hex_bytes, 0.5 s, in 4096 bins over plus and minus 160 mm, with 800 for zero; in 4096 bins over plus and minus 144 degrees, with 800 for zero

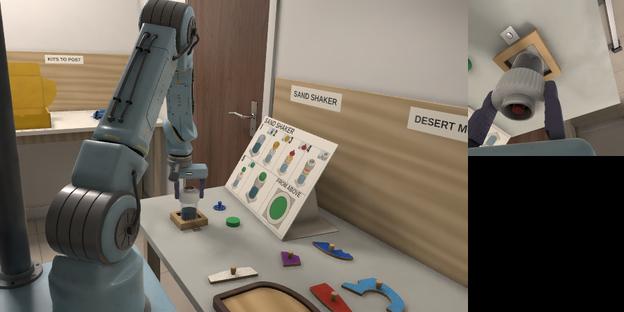R -138 420 1009, -1 100 0, -98 -1 -21, 58. Base. Camera 510, 1 28 96, 100 -5 0

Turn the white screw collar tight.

6AE7458017FE7FFB7F543800800800
